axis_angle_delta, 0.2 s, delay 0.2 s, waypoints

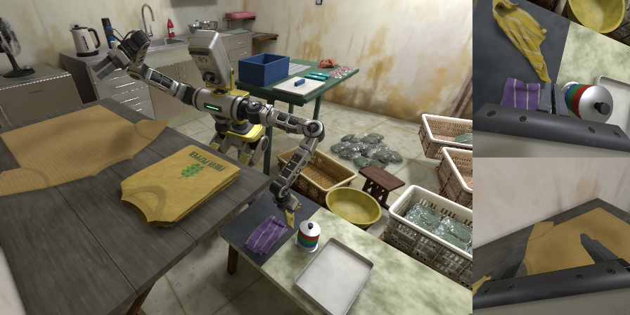R 515 -226 750, 81 -35 -46, -39 -92 1, 110. L 201 513 130, -41 18 -89, 16 98 12, 4. Base. Camera 1018 773 1003, -68 -47 -56, -56 83 -2

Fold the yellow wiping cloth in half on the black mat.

right position: 0.0 0.0 0.0
left position: 0.5 -0.2 -0.2; rotation: 0.22 0.09 -0.97 5.7; gripper: 0.7
base: 0.0 0.0 -0.1
